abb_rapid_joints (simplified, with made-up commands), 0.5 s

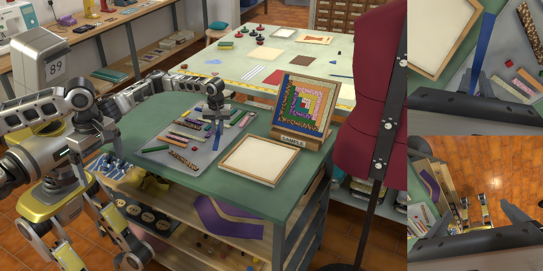R joints 150 17 -120 79 -34 98 -131, 394 -86 369, 0 0 -100, 0 -100 0, 110. L joints 116 97 -110 97 88 -97 -64, 324 535 87, 1 0 -100, -91 -42 0, 18. Torso joints 321. Base. Camera 1042 -502 927, -50 66 -56, 82 56 -8
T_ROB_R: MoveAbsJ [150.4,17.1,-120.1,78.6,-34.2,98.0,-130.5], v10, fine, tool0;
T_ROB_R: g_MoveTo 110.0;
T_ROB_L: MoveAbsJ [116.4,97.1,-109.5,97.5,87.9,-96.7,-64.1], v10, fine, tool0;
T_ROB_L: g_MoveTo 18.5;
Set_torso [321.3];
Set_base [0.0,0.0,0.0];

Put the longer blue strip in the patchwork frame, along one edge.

T_ROB_L: MoveAbsJ [113.0,84.8,-110.2,90.0,92.1,-92.5,-39.7], v150, fine, tool0;
T_ROB_L: g_MoveTo 0.2;
